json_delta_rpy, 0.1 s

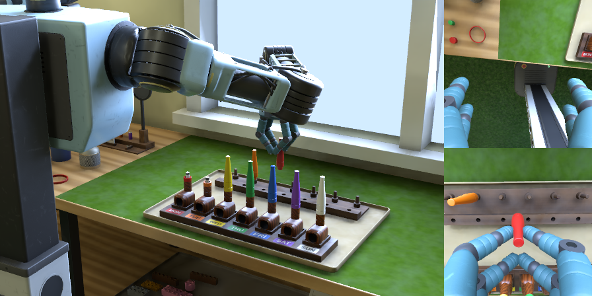R 547 -257 923, 1 0 -100, -10 -100 0, 7, tips 19 -11 130, 19 12 131, -19 6 128, -19 -6 129. L 323 181 1087, 0 0 -100, 0 -100 0, 112, tips 19 66 131, 19 -66 131, -19 -66 131, -19 66 131. Base. Camera -828 -816 1439, 84 43 -33, 46 -89 -1

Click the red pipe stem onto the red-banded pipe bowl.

{"right": {"position": {"x": -19.6, "y": 17.1, "z": 7.2}, "grip": 0.00, "thumb": {"thumb_x": 0.0, "thumb_y": 2.1, "thumb_z": -1.1}, "index": {"index_x": 0.0, "index_y": -3.0, "index_z": -1.0}, "middle": {"middle_x": 0.0, "middle_y": -3.0, "middle_z": -1.1}, "ring": {"ring_x": 0.0, "ring_y": 3.1, "ring_z": -1.1}}}
